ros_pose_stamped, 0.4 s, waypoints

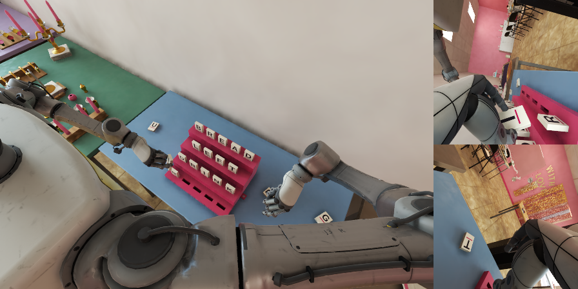R 398 -326 171, -22 45 -86, -97 -21 13, 36, tips 13 15 134, 16 87 136, 7 47 80, -11 43 71. L 322 90 148, 54 -47 -70, 42 87 -26, 21, tips 14 -24 134, 16 -74 135, 7 -48 68, -11 -46 60. Base. Camera 133 -308 852, 44 33 -83, 58 -81 -2
right_pose: {position: {x: 0.3977, y: -0.3262, z: 0.1714}, orientation: {x: -0.740, y: 0.620, z: 0.238, w: 0.108}}
right_gripper: {position: 0.0356}
right_thumb: {thumb_x: 0.0127, thumb_y: 0.0150, thumb_z: 0.1339}
right_index: {index_x: 0.0164, index_y: 0.0868, index_z: 0.1358}
right_middle: {middle_x: 0.0067, middle_y: 0.0468, middle_z: 0.0796}
right_ring: {ring_x: -0.0112, ring_y: 0.0432, ring_z: 0.0712}
left_pose: {position: {x: 0.3215, y: 0.0903, z: 0.1481}, orientation: {x: 0.159, y: 0.908, z: -0.201, w: 0.332}}
left_gripper: {position: 0.0215}
left_thumb: {thumb_x: 0.0142, thumb_y: -0.0237, thumb_z: 0.1339}
left_index: {index_x: 0.0162, index_y: -0.0743, index_z: 0.1352}
left_middle: {middle_x: 0.0072, middle_y: -0.0484, middle_z: 0.0678}
left_ring: {ring_x: -0.0109, ring_y: -0.0463, ring_z: 0.0604}
base: {forward: 0.0000, left: 0.0000, turn_left: 0.000}

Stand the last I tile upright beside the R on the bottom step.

right_pose: {position: {x: 0.4470, y: -0.4344, z: 0.1518}, orientation: {x: -0.845, y: 0.478, z: 0.233, w: 0.049}}
right_gripper: {position: 0.0358}
right_thumb: {thumb_x: 0.0129, thumb_y: 0.0150, thumb_z: 0.1339}
right_index: {index_x: 0.0164, index_y: 0.0869, index_z: 0.1358}
right_middle: {middle_x: 0.0067, middle_y: 0.0468, middle_z: 0.0797}
right_ring: {ring_x: -0.0112, ring_y: 0.0432, ring_z: 0.0713}
left_pose: {position: {x: 0.2976, y: 0.0571, z: 0.1382}, orientation: {x: 0.080, y: 0.877, z: -0.171, w: 0.443}}
left_gripper: {position: 0.0065}
left_thumb: {thumb_x: 0.0147, thumb_y: -0.0366, thumb_z: 0.1309}
left_index: {index_x: 0.0179, index_y: -0.0613, index_z: 0.1322}
left_middle: {middle_x: 0.0072, middle_y: -0.0484, middle_z: 0.0682}
left_ring: {ring_x: -0.0109, ring_y: -0.0455, ring_z: 0.0610}
